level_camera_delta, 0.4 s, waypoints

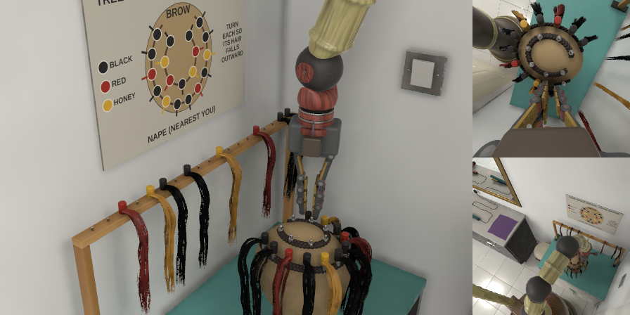R 142 557 899, 0 100 0, -97 0 25, 12. Base. Camera 1543, 0 45 89, 100 0 0

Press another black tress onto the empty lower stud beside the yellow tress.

R500497501500500499488 B501499500
